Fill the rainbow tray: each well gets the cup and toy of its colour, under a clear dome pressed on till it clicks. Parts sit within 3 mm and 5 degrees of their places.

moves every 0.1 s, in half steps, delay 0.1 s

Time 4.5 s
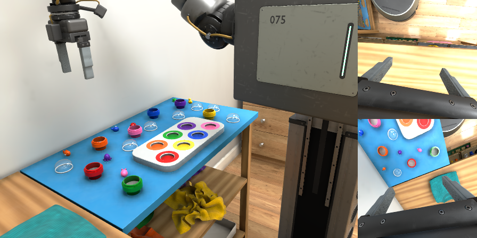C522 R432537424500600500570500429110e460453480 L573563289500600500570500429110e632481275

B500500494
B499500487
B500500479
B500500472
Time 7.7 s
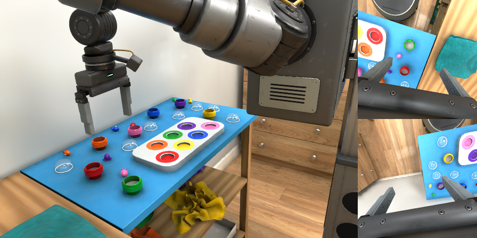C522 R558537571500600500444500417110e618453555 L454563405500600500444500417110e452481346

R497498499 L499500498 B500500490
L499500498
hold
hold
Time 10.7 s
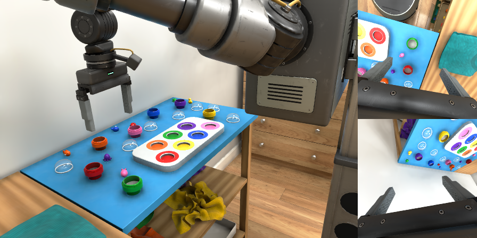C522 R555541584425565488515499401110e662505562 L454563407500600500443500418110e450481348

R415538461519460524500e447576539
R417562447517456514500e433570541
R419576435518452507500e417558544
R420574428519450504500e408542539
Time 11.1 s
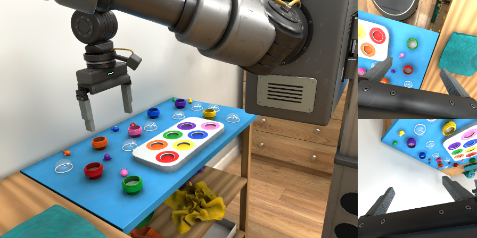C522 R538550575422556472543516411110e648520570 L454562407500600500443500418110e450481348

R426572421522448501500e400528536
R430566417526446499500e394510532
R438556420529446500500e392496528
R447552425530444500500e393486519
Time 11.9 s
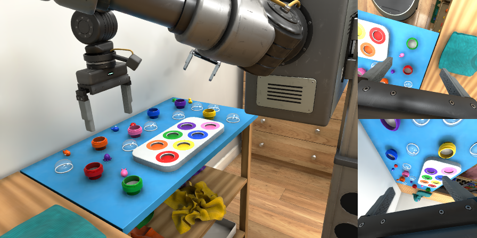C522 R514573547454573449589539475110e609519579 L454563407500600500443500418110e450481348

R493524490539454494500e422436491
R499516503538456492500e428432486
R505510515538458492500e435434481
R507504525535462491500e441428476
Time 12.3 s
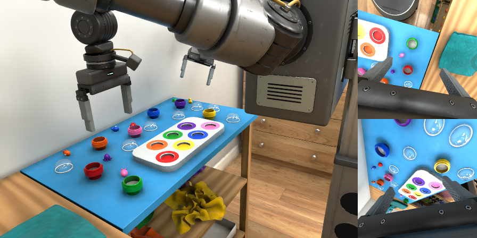C522 R512579544476589461591534522110e589502576 L454563407500600500443500418110e450481348

R508498534533466490500e449432474
R511492539531470491500e457438473
R512488541531472491500e464442472
R512484543526478490500e471448474
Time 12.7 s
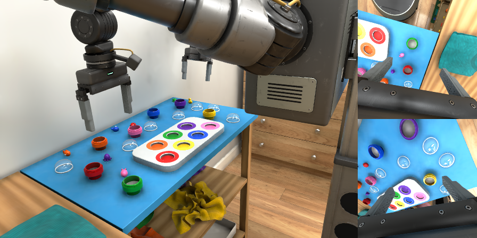C522 R514578552490597478584520550110e580489571 L454563407500600500443500418110e450481348

R512482541525482491500e475452474
R510482537521484493500e481458478
R509482531517486495500e485466480
R509484525513490494500e488474483
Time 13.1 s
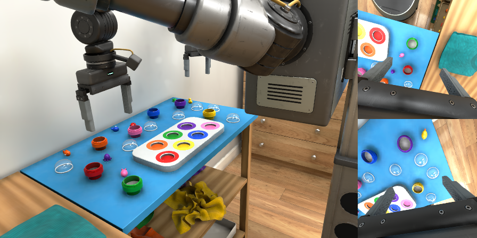C522 R517575560497600494577506563110e576480566 L454562407500600500443500418110e450481348

R506490519509494496500e490482487
R502492510505496498500
R502496504
hold
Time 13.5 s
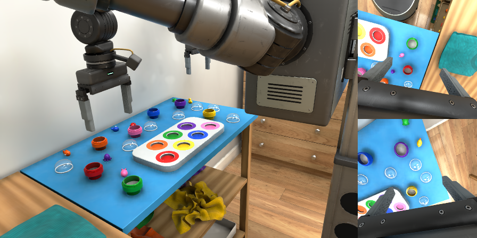C522 R518572563500600500574500567110e575477564 L454563407500600500443500418110e450481348

hold
R487498515506500504460e497510503 L506512504500516500462e501490508
R470502531510500509460e495524509 L511528506500536500500e498492516
R449530553515500515460e485552515 L515562509500564500500e485518524
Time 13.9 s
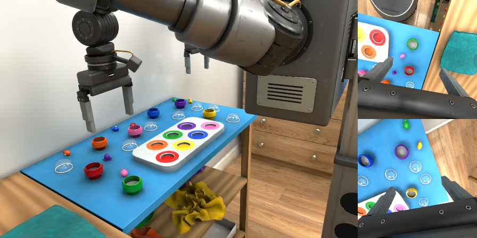C522 R515572566497600503574500567092e574479565 L455565408500600500433500425093e450480349

R432562569522500519460e471564513 L514594511500586500500e473548532
R423590578525500522460e464580512 L514618511500598500500e467568539
R424602575525500522468e465594511 L513620510500598500500e466582537
R433600567525500522500e474602511 L514612507500596500500e472582535
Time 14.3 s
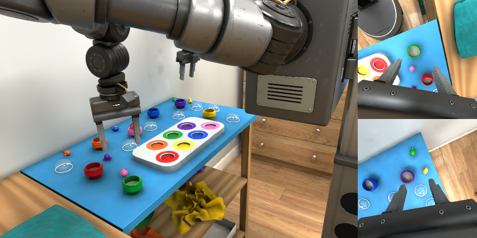C522 R500589581484597519574499567037e567495567 L458588410500600500402500482072e444493357

R443588558523500523500e484594507 L514596507502590499500e481572530
R460560542519500518500 L511568506501568502500
R475536527512500512500 L508540503501542502500
R486514513 L504518500503520501500
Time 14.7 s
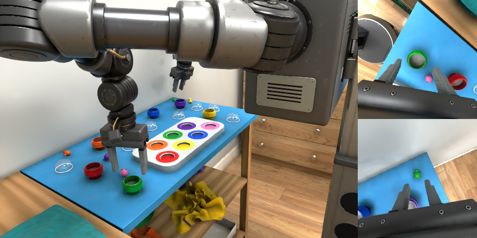C522 R491602591473591531574499567034e564509568 L460603411500600499405500531072e441504363

L502506499502506499500
R499498498501500502500
hold
hold
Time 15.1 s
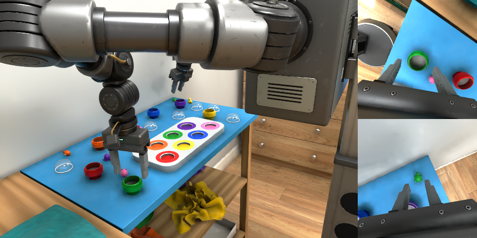C522 R491603591472591532574500567034e564510568 L461604411500600500406500534072e441505362

hold
L500508500
L499518498
L497534499
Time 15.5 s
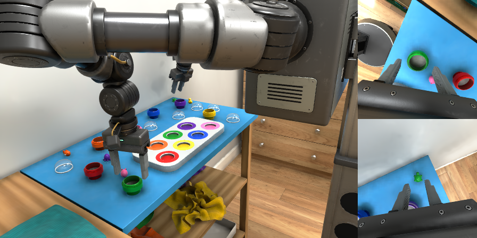C522 R491603591472591532574500567034e564510568 L461606411500600500406500534072e440506362

L498544501
L500538500
L500526500
L500514500
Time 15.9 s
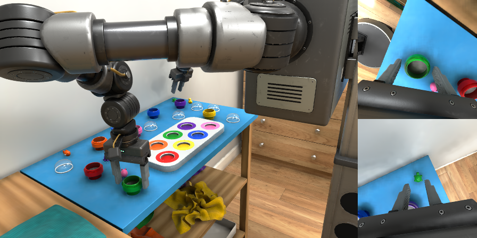C522 R490603591472591532574500567034e564510568 L460613411500600500406500534072e440512363

L502506499500500500479
L502502499
hold
hold
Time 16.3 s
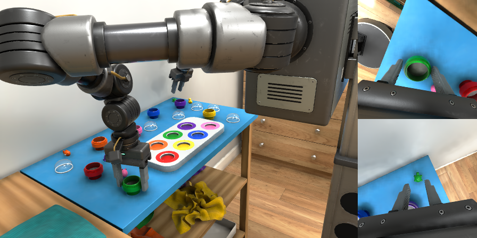C522 R491603591472591532574500567034e564510568 L460614411500600500406500534055e440513364

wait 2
R500500500500500500538 L501498502
R500498496498498496500 L502486510
R503496488494496492500 L509472525500502500500
R505494476490492487500 L522462560500514500500e496466576
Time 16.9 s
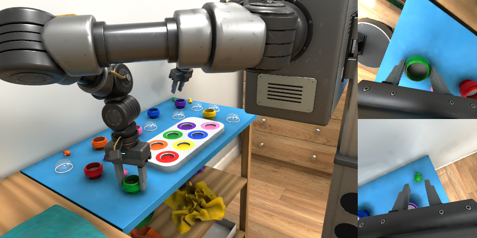C522 R491603590473591530574499568046e563510568 L461612413500600500406500534055e440511366

R509494465486490482500 L535456598500528500500
R509498461485488480500 L544454625498550501500
R510502458482486479500 L549458636500568500500
R510504454482486479500 L550464638500576500500e528468643
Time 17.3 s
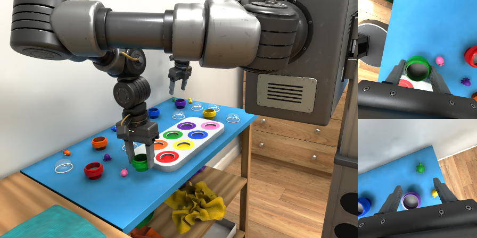C522 R492602583483597520568497573072e558508565 L468603433500600499418500557055e441503393

R510504454482486479500 L550468638502576499500e542468639
R509506457483488481500 L551472639502576499500
R508508464484488483500 L550478638502576499500
R507508475488490488500 L548486628503576501500
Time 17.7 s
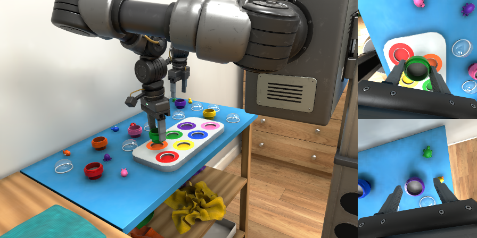C522 R494603574495600506560498580072e552508560 L479597462500600500461501592055e451498421

R504506485492494492500 L539494607503570501500
L528498577502552499500e549492566
R500498496 L517500547500532500500e534492542
R499498498500500500500 L507500521501516502500
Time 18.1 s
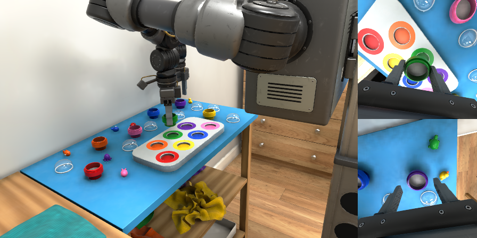C522 R495604571500600501557500582072e550509559 L486596483500600500504500600055e462497436

hold
hold
hold
hold
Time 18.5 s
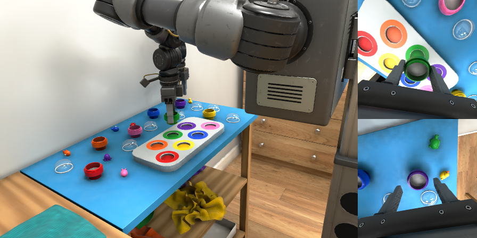C522 R495604571500600501557500582072e550509559 L487596484500600500509500600055e462497437

hold
hold
R503498501
hold
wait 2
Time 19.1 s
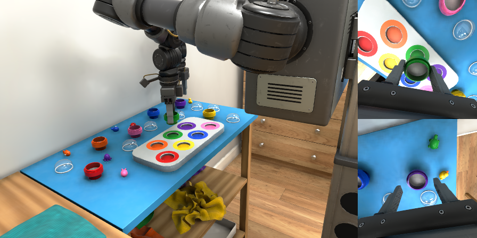C522 R495604571500600501557500582072e550509559 L487596484500600500508500600055e462497437

R500508500 L500512500
R500520500 L500526500
R500534500 L500548500
R498542501 L498560501
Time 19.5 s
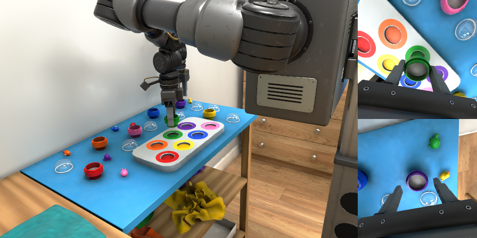C522 R495607571500600501557500582072e550511559 L487601484500600500508500600055e462501438

R500540500499500498500 L500554500
R500526500 L500536500
R500514500 L502518499
R500506500501500502479 L502508499500500500511
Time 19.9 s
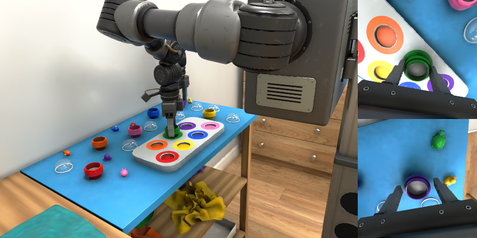C522 R495614572501600500557500582072e548516558 L487610484500600500508500600055e462508439

hold
hold
hold
hold
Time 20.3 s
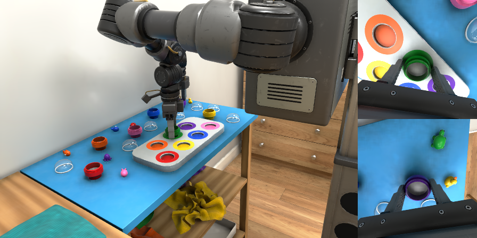C522 R495614572500600500557500582055e548516558 L487610484500600500508500600066e462508439

hold
R502498499 L500496500
R502486499 L500482500
R501472493 L498462496
R503460462 L488430488500504500500
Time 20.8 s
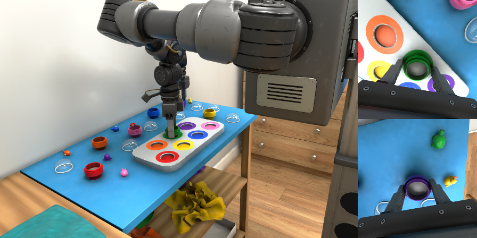C522 R495612571500600500557500582055e549514559 L487608484500600500508500600066e462505438

R505456428 L471408474500510500500e480422454
R508456405 L438422444500516500500e462428425
R509462391 L412452419500522500506e450450402
R509468387 L394484405499526498500e445476391
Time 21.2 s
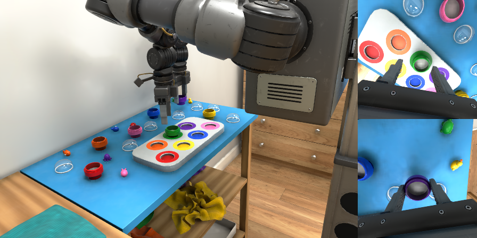C522 R496605559499600501557500582055e551508560 L480593479499600500515500599066e458494430

R509472387 L391504402499526498500e450492391
R510476389 L393518403500524500500e456504395
R511480386 L394526405500524500500e464510400
R510484384e462488464 L395532406500526500500e469524405
